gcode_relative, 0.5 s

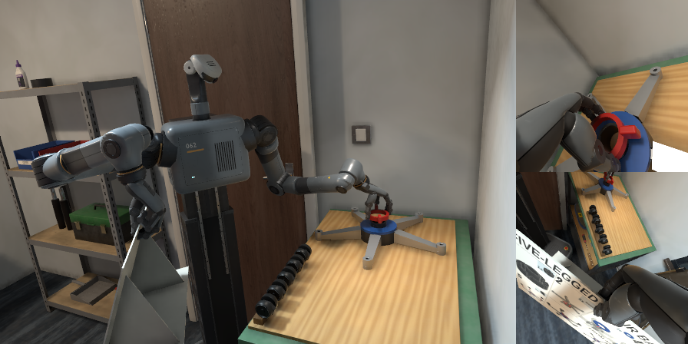R 482 -291 1184, -11 -49 -87, 18 85 -50, 0, tips 17 40 123, 24 53 124, 6 53 124, -14 43 56. L 278 591 939, 0 0 -100, -5 -100 0, 74, tips 16 -1 124, 28 -91 125, 6 -92 124, -13 -42 57. Base. Camera 1372 -295 1545, -90 33 -28, 37 92 -10

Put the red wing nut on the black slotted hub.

T2 G91 G1 X-0.3 Y3.4 Z-7.2 A-2.1 B-0.5 C0.0 S59.0
